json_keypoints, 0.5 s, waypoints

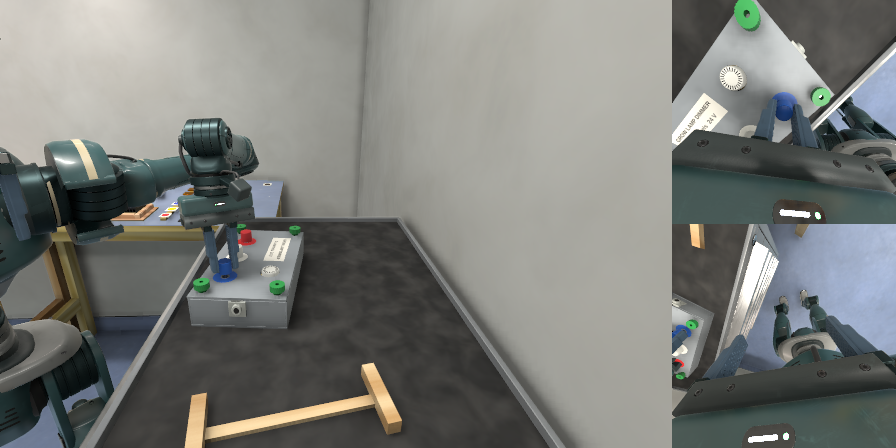R 284 52 1300, 0 0 -100, 0 -100 0, 110. L 271 350 1168, 16 -4 -99, -23 -97 0, 22. Base. Camera 778 105 1457, -65 66 -37, 70 71 3
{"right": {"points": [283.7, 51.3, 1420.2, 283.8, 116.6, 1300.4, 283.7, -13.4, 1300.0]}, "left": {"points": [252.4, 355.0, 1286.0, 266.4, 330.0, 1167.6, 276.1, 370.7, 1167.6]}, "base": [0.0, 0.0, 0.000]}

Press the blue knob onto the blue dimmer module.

{"left": {"points": [251.0, 355.9, 1259.7, 266.9, 336.1, 1141.5, 273.9, 365.8, 1141.4]}, "base": [0.1, 0.1, 0.000]}
